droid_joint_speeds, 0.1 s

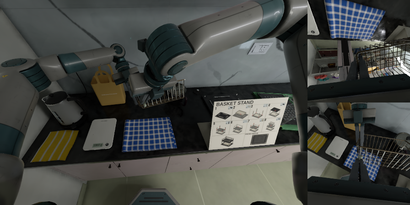R joints 115 19 -90 134 84 -76 97, 453 41 1216, 39 26 -88, 40 -91 -10, 3. L joints 91 31 -93 84 136 -91 76, 535 84 1120, -60 -38 -71, 44 -89 11, 5. Torso joints 804. Base. Head 0 46. Camera 137 1 1530, 69 0 -72, 0 -100 0

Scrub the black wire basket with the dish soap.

[0.00, 0.00, 0.00, 0.00, 0.00, 0.00, 0.00, 1.00, 0.00, 0.00, 0.00, 0.00, 0.00, 0.00, 0.00, 1.00, 0.000, 0.000, 0.000, 0.00, 0.00, 0.00]
